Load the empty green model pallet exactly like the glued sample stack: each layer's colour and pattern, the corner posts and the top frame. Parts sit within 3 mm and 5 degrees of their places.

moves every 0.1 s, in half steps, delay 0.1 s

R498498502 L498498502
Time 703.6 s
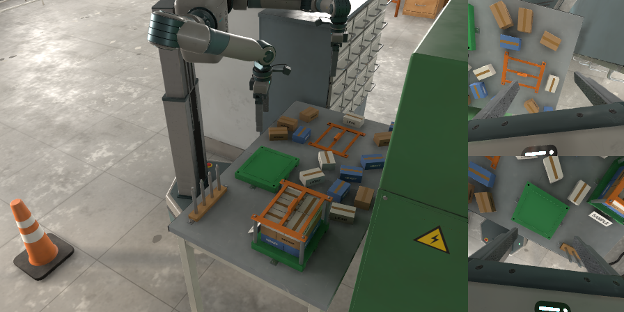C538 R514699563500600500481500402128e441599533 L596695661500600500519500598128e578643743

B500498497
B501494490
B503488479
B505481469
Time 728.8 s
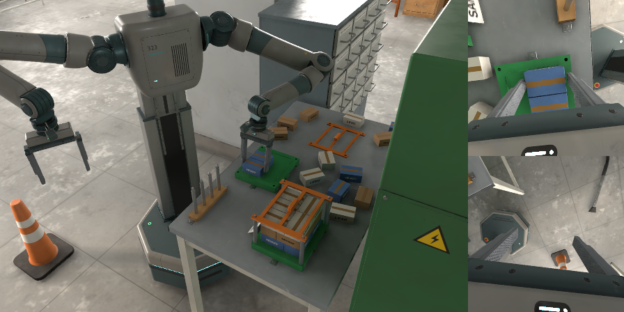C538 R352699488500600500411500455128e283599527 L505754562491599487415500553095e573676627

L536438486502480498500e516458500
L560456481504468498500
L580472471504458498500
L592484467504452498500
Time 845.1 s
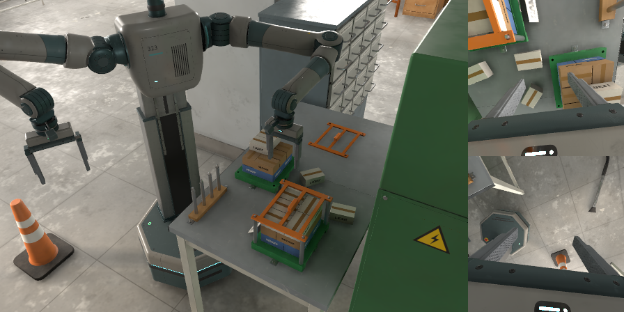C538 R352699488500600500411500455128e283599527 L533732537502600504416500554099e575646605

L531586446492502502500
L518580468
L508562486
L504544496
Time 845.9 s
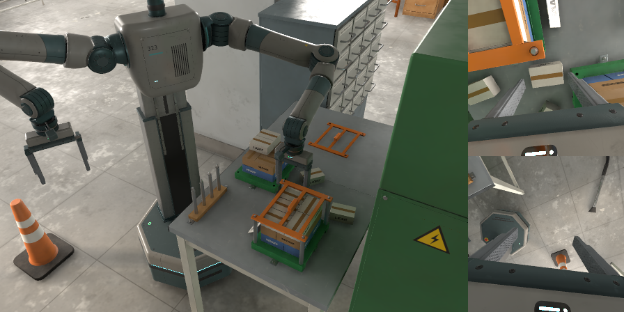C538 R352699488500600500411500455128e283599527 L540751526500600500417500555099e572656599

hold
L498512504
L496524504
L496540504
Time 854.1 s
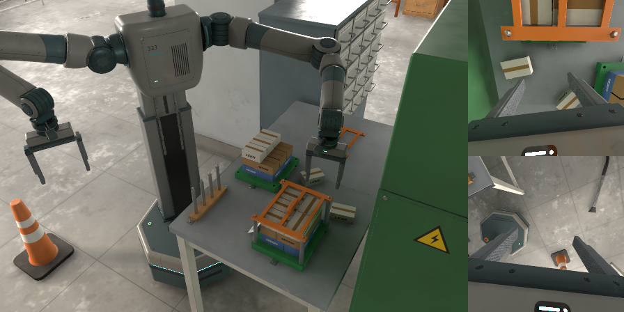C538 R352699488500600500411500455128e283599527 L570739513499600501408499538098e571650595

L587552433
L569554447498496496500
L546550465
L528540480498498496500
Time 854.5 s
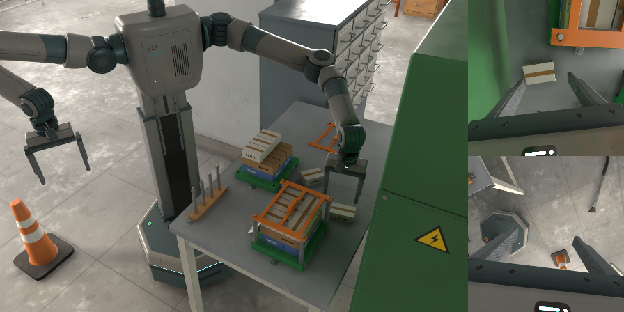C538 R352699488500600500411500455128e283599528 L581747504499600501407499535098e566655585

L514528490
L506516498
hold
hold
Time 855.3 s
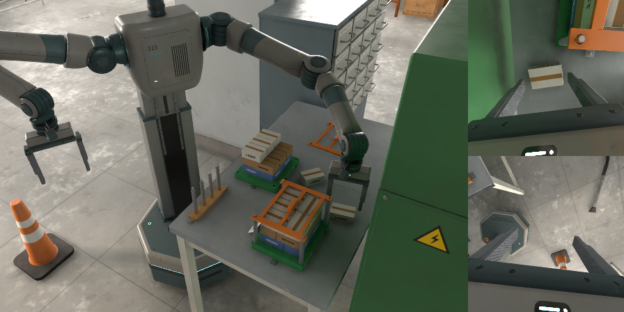C538 R352699488500600500411500455128e283599528 L584752502500600500406500535098e562659581

L500510504
L502522506
L502538506
L502548506
L500548504
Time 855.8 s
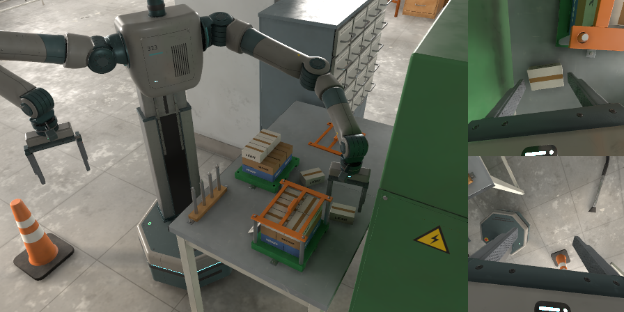C538 R352699488500600500411500455128e283599528 L584755502500600500406500535098e560662580

L500542504498500500500
L498530502
L500518502
hold
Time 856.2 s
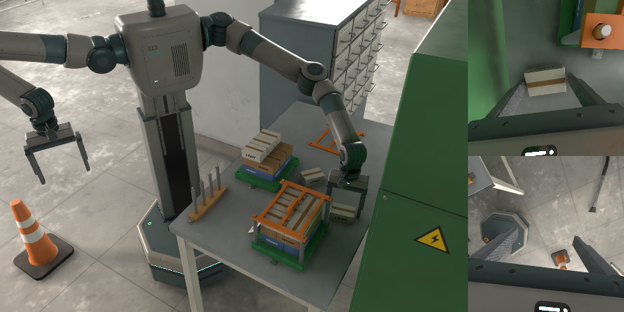C538 R352699488500600500411500455128e283599528 L584762502500600500406500535098e559665579

hold
L500500504
L500500504500498500478
hold
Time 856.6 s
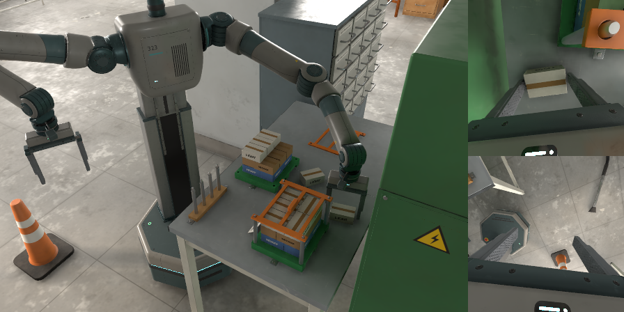C538 R352699488500600500411500455128e283599528 L584763502500600500406500535098e559666579

hold
hold
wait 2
L500488504500500500492
L498474504
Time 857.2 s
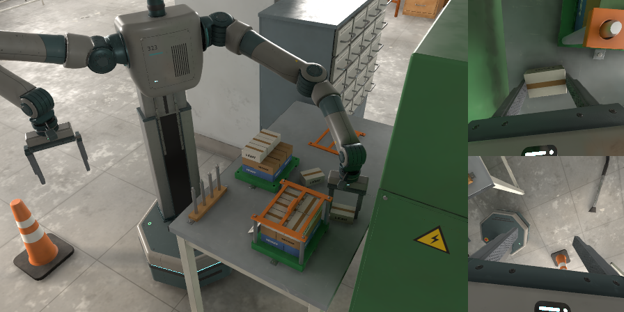C538 R352699488500600500411500455128e283599528 L584763502500600500406500534083e559666579

L496448510500498500500
L488428520500492500500
L474414542500478502500
L459412566500466502500
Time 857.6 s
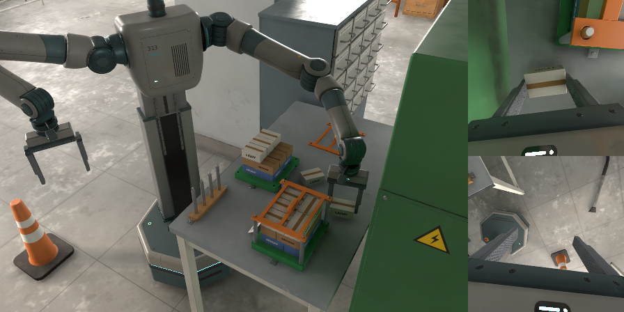C538 R352699488500600500411500455128e283599528 L583756504501600500405501532083e562662582

L447420585500456502500
L441432595500452502500e555450597
L439442597502450502500
L437450597502450504500
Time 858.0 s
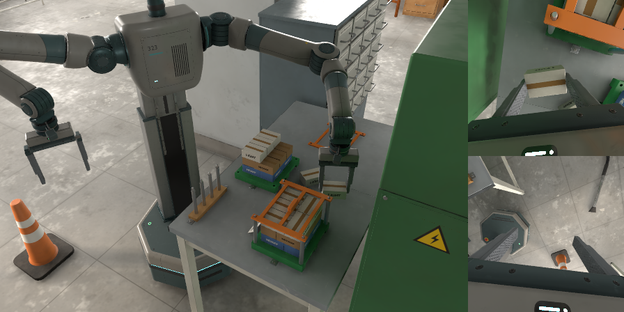C538 R352699488500600500411500455128e283599528 L575743516501600499400501510083e572653597

L437456597502450504500
L437460597502448502500
L437462597502448502500
L437466599502448502500
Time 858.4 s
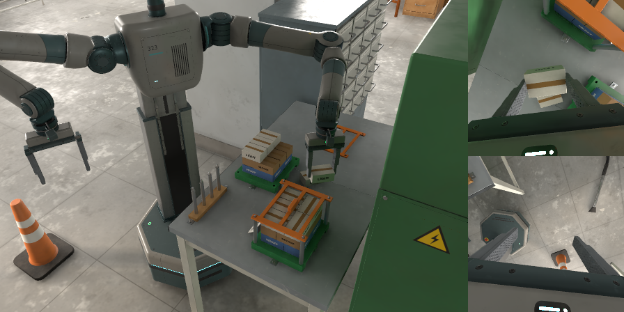C538 R352699488500600500411500455128e283599527 L565736530501600499402501482083e577648611

L437466597500448502500
L437468597500450502500
L437468597502450502500
L437468597502450502500e507488562
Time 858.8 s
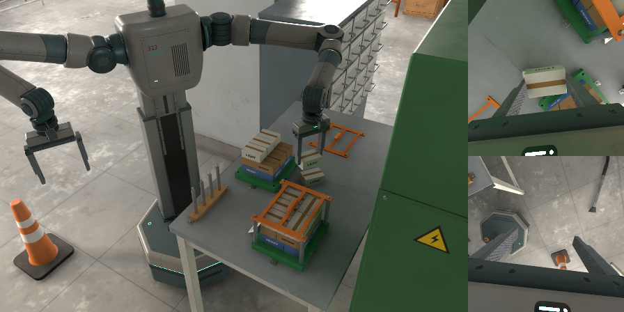C538 R352699488500600500411500455128e283599527 L555731545501600499410500456083e580646624

L437468597502448502500e505486560
L439468597502448502500e503484558
L441470593502450502500
L443472587502454502500
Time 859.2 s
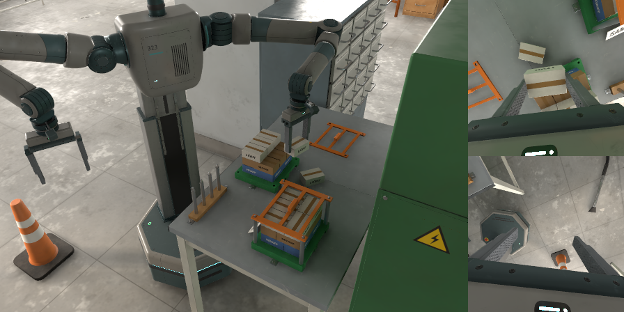C538 R352699488500600500411500455128e283599527 L545726560500600499426500433083e581644635

L449480575502460502500
L459488564502466500500
L469498546500476500500
L482506530500484500500
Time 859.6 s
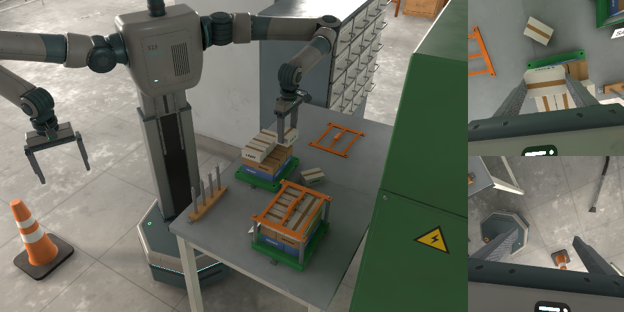C538 R352699488500600500411500455128e283599527 L537723571500600500442500418083e581643643

L490508518
hold
hold
hold
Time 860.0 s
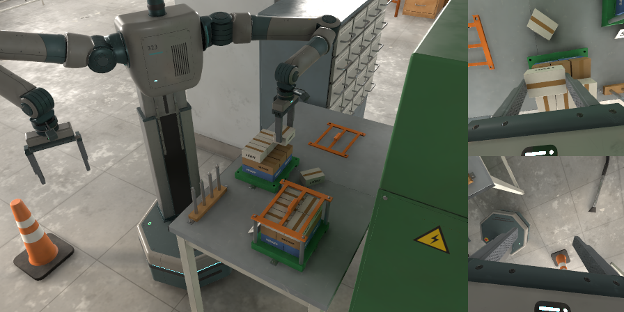C538 R352699488500600500411500455128e283599527 L536725574500600500447500415083e581644645

hold
L496508500
L492520500
L492534500
L494542502
L494544504
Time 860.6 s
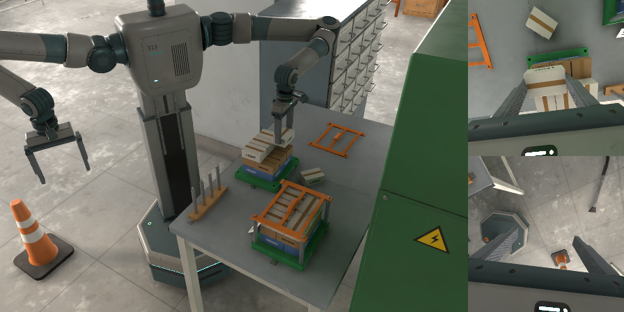C538 R352699488500600500411500455128e283599527 L535728574500600500447500415083e580646643

L494542504
L494534504
L498526504
L498516504
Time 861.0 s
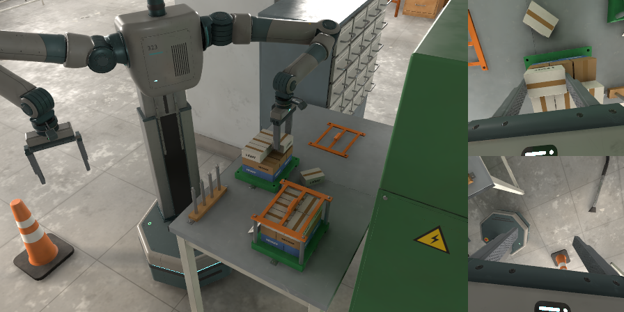C538 R352699488500600500411500455128e283599527 L534734574500600500447500415083e580648643

L500510502
hold
hold
hold
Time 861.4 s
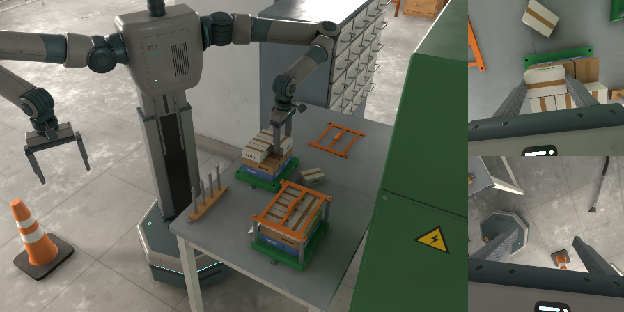C538 R352699488500600500411500455128e283599527 L534736574500600500447500415083e580649642

hold
L500500502500500500512
hold
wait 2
L498496502
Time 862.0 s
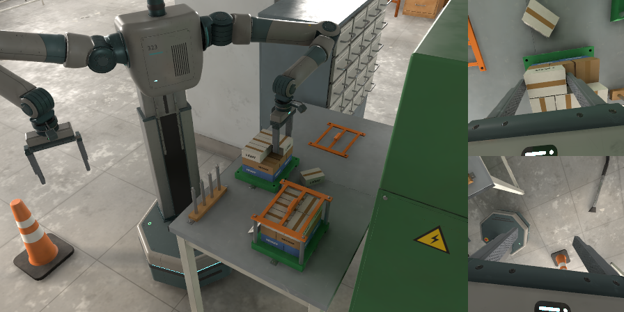C538 R352699488500600500411500455128e283599527 L534737574500600500447500415095e580649642

L498488502
L500474502
L508452496500504500500e504474504
L518434490500512500500e504464504
L534434478500522500500
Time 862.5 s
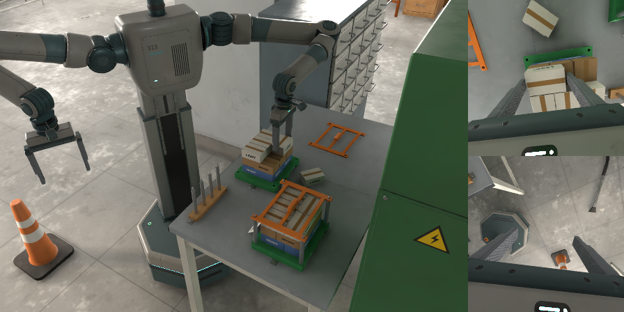C538 R352699488500600500411500455128e283599527 L534734574500600500446500416095e580648643

L550448467500534500500
L563470455500542500500
L571490449500548500504
L575506447500552500500
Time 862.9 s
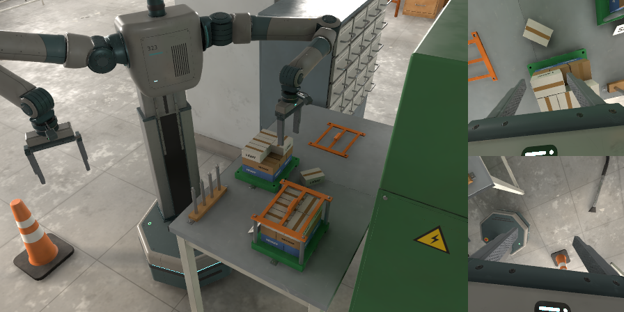C538 R352699488500600500411500455128e283599527 L541725569500600500434500425095e581643643

L577518447500552500500
L579538447500552500500
L575556447498550500500
L567582455498544498500
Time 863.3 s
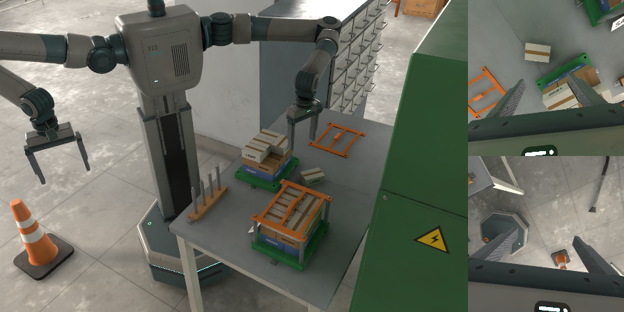C538 R352699488500600500411500455128e283599527 L553727561499600501416500446099e581643639

L554600465498536498500e494534458
L534604476498524498500e494534464
L520594488498514498500
L508572496
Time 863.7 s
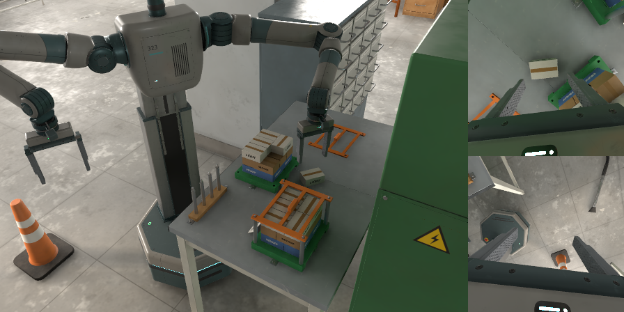C538 R352699488500600500411500455128e283599527 L563743554499600501406500466099e580649632

L502550502
L500526500
hold
L500502500
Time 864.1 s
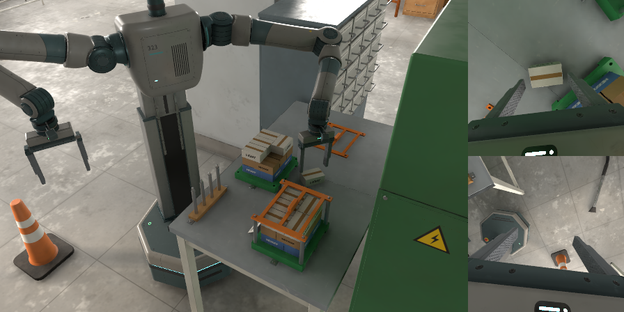C538 R352699488500600500411500455128e283599527 L563751554500600500405500468099e580652631

hold
hold
L500510504
L500524504
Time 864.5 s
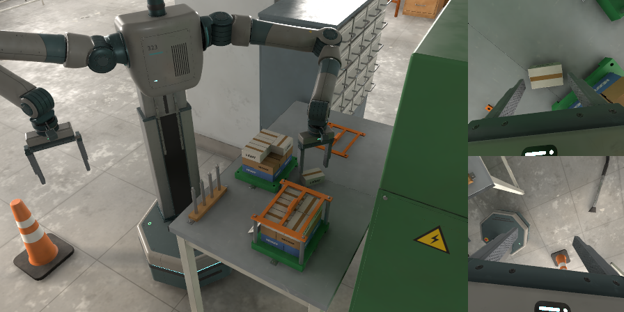C538 R352699488500600500411500455128e283599527 L563752553500600500405500468099e580652631

L498540504
L498548502
L500548502
L500542502
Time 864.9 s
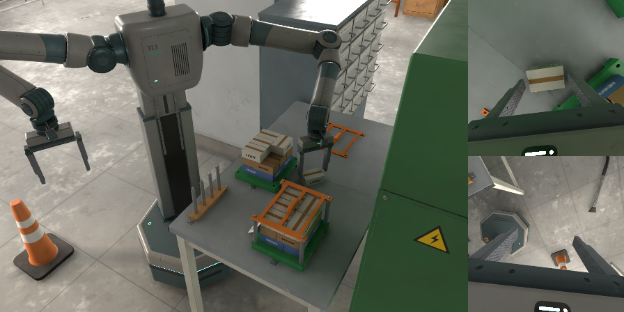C538 R352699488500600500411500455128e283599527 L563758554500600500405500468099e579654630

L500532502
L500520502
hold
hold
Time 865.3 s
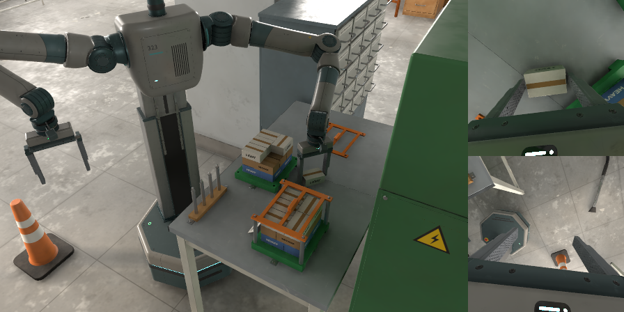C538 R352699488500600500411500455128e283599527 L563763553500600500405500468099e579657628

hold
L500498502500500500477
hold
hold
hold
